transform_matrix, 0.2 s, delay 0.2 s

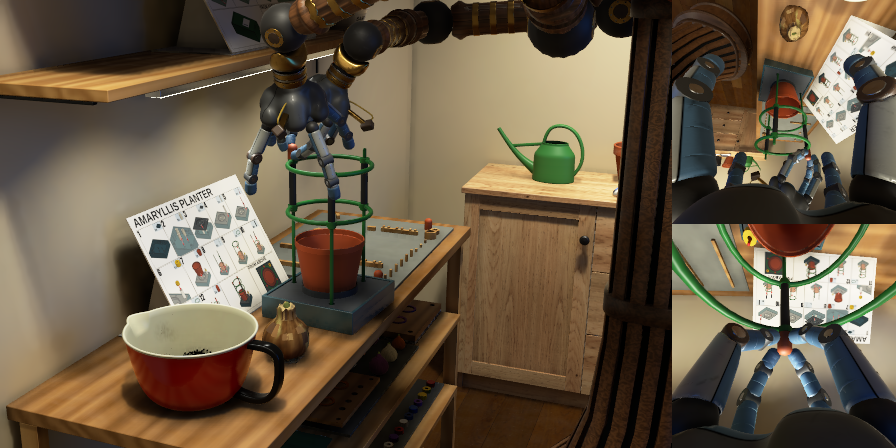R 638 321 368, 55 10 -83, 46 79 40, 25, tips 0 -22 178, 23 0 178, 0 23 179, -21 0 179. L 471 557 397, 13 -37 -92, 46 85 -28, 195, tips 0 110 179, 110 0 179, 0 -110 179, -110 0 179. Base. Camera -415 1949 775, 48 -83 -29, -86 -50 0
right matrix: -0.700 0.461 0.545 0.638 0.600 0.794 0.099 0.321 -0.387 0.397 -0.832 0.368; gripper: 0.025; thumb: 0.000 -0.022 0.178; index: 0.023 0.000 0.178; middle: 0.000 0.023 0.179; ring: -0.021 0.000 0.179
left matrix: -0.881 0.456 0.129 0.471 0.383 0.845 -0.373 0.557 -0.279 -0.279 -0.919 0.397; gripper: 0.195; thumb: 0.000 0.110 0.179; index: 0.110 0.000 0.179; middle: 0.000 -0.110 0.179; ring: -0.110 0.000 0.179
base: 0.000 0.000 0.000

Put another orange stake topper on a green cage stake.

right matrix: -0.700 0.461 0.545 0.637 0.600 0.794 0.099 0.321 -0.387 0.397 -0.832 0.369; gripper: 0.035; thumb: 0.000 -0.027 0.179; index: 0.028 0.000 0.179; middle: 0.000 0.028 0.178; ring: -0.028 0.000 0.178
left matrix: -0.881 0.455 0.128 0.471 0.382 0.845 -0.373 0.556 -0.278 -0.280 -0.919 0.397; thumb: 0.000 0.109 0.179; middle: 0.000 -0.109 0.179
